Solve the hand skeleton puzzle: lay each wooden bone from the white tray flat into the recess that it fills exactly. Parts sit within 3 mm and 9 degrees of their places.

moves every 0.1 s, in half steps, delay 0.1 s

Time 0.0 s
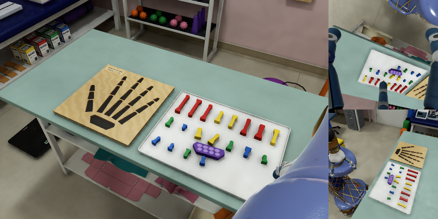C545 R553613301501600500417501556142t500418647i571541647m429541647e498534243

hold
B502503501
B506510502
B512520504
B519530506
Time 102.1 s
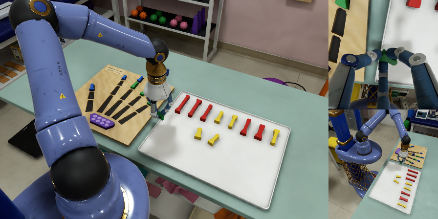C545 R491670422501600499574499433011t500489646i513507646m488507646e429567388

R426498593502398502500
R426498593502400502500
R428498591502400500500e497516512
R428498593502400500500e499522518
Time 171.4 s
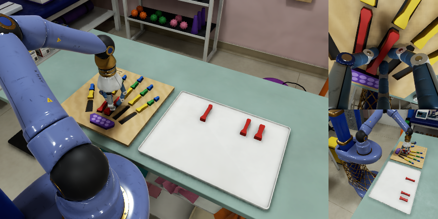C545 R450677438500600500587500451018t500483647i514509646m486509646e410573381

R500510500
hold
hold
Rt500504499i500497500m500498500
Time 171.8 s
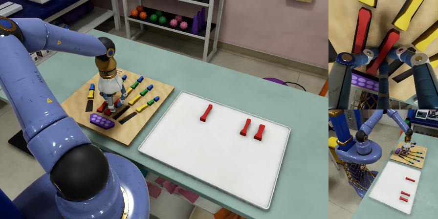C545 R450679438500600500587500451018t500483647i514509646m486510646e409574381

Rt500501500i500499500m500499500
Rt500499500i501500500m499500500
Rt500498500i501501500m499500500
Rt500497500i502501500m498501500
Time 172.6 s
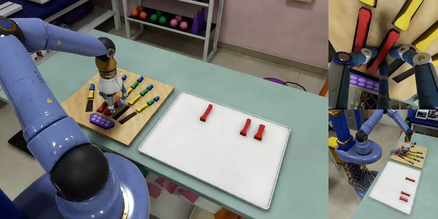C545 R450679438500600500587500451028t500478647i518511646m481512646e409574381

Ri506502500
R500498500t500497500i504501500
R500484500t500499500i501500500m500499500
R502468500t500504499i496498499m503498499
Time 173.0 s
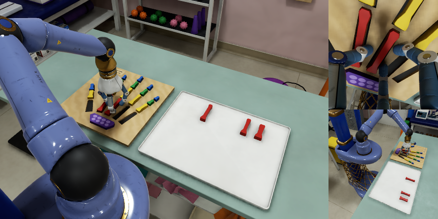C545 R450678438500600500587500451038t500472647i524514646m479512646e409574381

R514462497
R532464494t500501500i500501500m499500500
R559472488t500501500i498499500m502499500
R585480482t500500501i500500501m498501501
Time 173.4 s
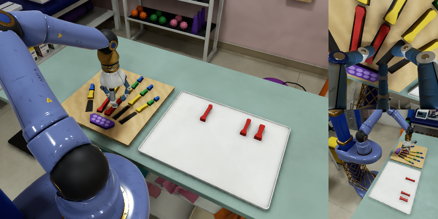C545 R455671437500600501587500451033t500475646i522513646m480511646e411570380

R611490478t500502499i497498499m502499499e550492531
R627496475t500500501i500500501m498501501
R632500473
R634500473t500499501
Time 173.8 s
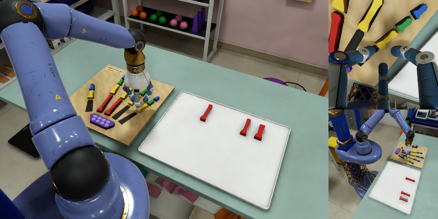C545 R479669432500600500587500451032t500475646i521512646m480511646e422567385

R634500473500498498500m499501500e583508538
R634500473e583514536
R634500473e590516532
R636500473e596518528
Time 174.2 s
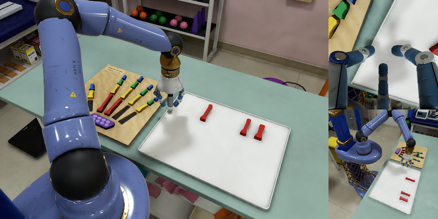C545 R507669426500600500587500452034t500475647i521512647m479512647e440568393

R634500473e598524523
R632500473e601526517
R632500473e603530509
R634500473e608534503
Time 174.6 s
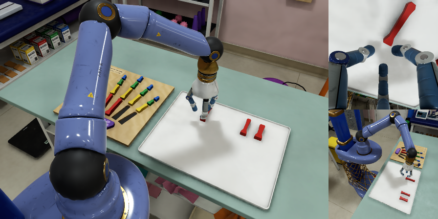C545 R536669420500600499587500452034t500475647i521512647m479512646e462573398

R631502475502498498500e606538495
R625502475e605542489
R609508479
R587516482
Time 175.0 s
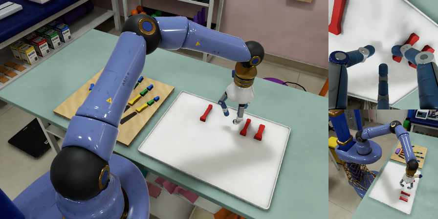C545 R563670415500600499588500452034t500475647i521512647m479512646e485582398

R557524490
R532528496
R514520499
hold
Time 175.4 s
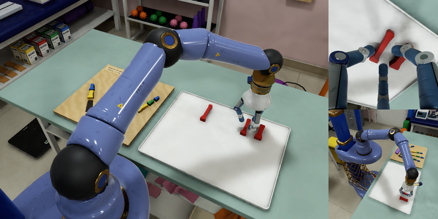C545 R574674412500600499588500452034t500475647i521512647m479512646e498589395

R500500500500500500500
hold
hold
R500508502
R500518502
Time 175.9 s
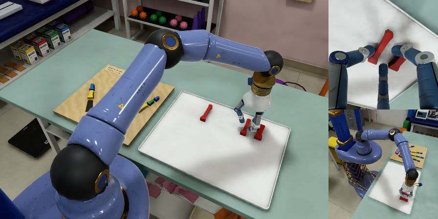C545 R575675412500600499588499452034t500475647i521512647m479512646e498590395

R500520500
R500516500
R500512500
R500508500
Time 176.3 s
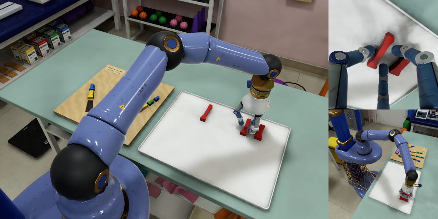C545 R575679413500600499588500452034t500475647i521512647m479512646e499592395

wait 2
R500500500
hold
Rt500504499i497498499m502499500
Rt500509499i492495499m507496500
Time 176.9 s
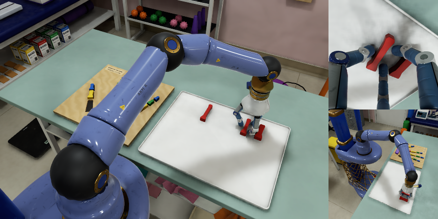C545 R575680413500600499588499452034t500475647i521512647m479512646e499592395

Rt500505500i497498500m503498500
Rt500502499i496498498m503498498
Rt500501500i499499500m502499500
Rt500505500i496498500m503498500
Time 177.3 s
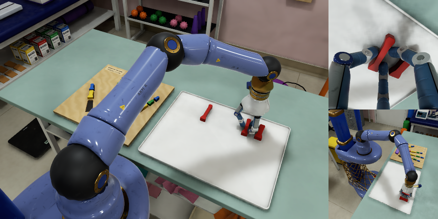C545 R575680413500600499588499452022t500481646i516509646m483510646e499592395

Rt500504501i498499501
Rt500499500i499499500m504498500
Rt500502499i498498499m502498499
Rt500504498i497497498m502498498
Rm501499499
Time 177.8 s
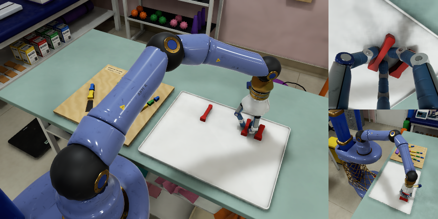C545 R575680413500600500588499452019t500482647i515509647m486509647e499592395

R500496500
R500482500m502498499
R498468500
R486464501
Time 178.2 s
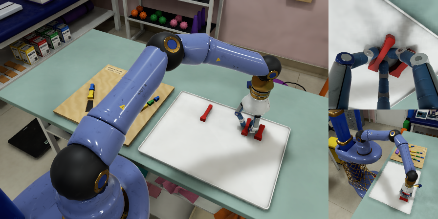C545 R575680413500600499588500452017t500483647i513509646m486509646e499591395

R468464502500502500500
R440472506500506500500e441466516
R416480508500508500500e421462519
R393488511498510500500e405456517
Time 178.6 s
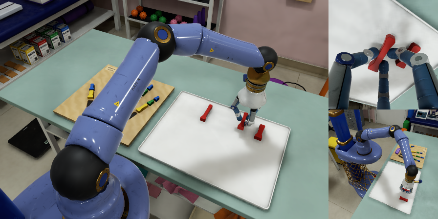C545 R570672413501600500587499451017t500483647i513509646m487509646e492585396

R373492513498512500500e391454511
R365494513498512502500e386460506
R365496513498512502500
R367498513498512502500
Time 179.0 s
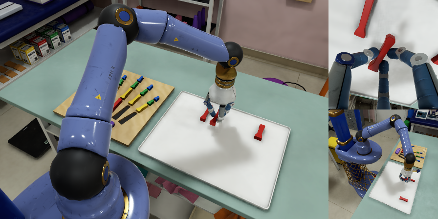C545 R546670416501600500583499445017t500483647i513509646m487509646e469575398

R367500513498512502500
R367498513498512502500e394480477
R367498515498512500500e394484471
R363498515500514500500e395486463
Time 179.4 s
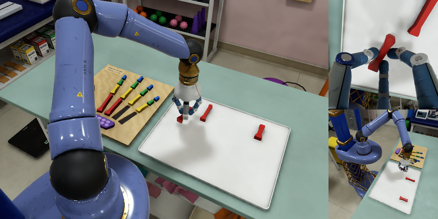C545 R515669419501600500578500437017t500483647i513509646m487509646e447568394

R367498513500514502500e403488457
R369498513498512502500e411494454
R375500513498510502500e419498453
R392506509500510502500m500497499
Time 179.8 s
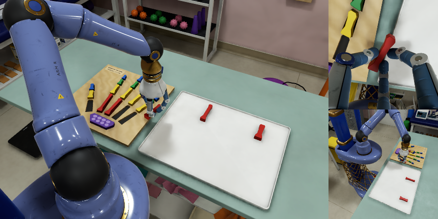C545 R486669422501600500571499430017t500483647i513509646m487509646e425566385

R416514508500508502500
R446522506498506502500
R466526504m501499500
R484518501
